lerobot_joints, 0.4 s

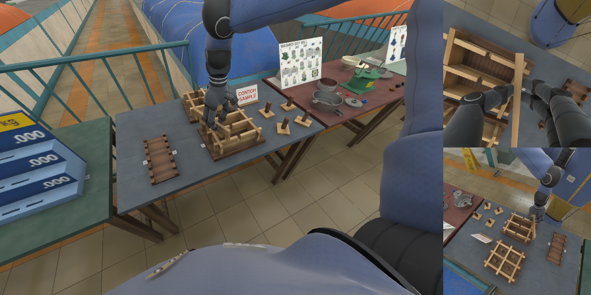R joints 121 29 -110 123 -70 20 55, 612 -62 177, -1 3 -100, -62 79 3, 8, tips 0 -15 175, 15 15 177, -15 15 178. Torso joints 586. Base. Camera 132 -15 597, 63 -9 -77, -14 -99 0
{"j1.pos": 120.8, "j2.pos": 29.5, "j3.pos": -109.6, "j4.pos": 123.1, "j5.pos": -70.3, "j6.pos": 20.2, "j7.pos": 54.7, "grip.pos": 5, "thumb_x.pos": 0.0, "thumb_y.pos": -15.1, "thumb_z.pos": 175.2, "index_x.pos": 15.2, "index_y.pos": 14.8, "index_z.pos": 177.0, "middle_x.pos": -15.2, "middle_y.pos": 15.0, "middle_z.pos": 177.6, "t1.pos": 586.4, "forward.pos": 0.0, "left.pos": 0.0, "turn_left.pos": 0.0}

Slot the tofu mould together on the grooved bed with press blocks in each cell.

{"j1.pos": 122.9, "j2.pos": 35.8, "j3.pos": -115.9, "j4.pos": 121.1, "j5.pos": -69.3, "j6.pos": 19.1, "j7.pos": 64.8, "grip.pos": 0, "thumb_x.pos": 0.0, "thumb_y.pos": 10.0, "thumb_z.pos": 162.1, "index_x.pos": 15.2, "index_y.pos": -5.7, "index_z.pos": 167.7, "middle_x.pos": -15.2, "middle_y.pos": -7.6, "middle_z.pos": 167.6, "t1.pos": 587.0, "forward.pos": 0.0, "left.pos": 0.0, "turn_left.pos": 0.0}
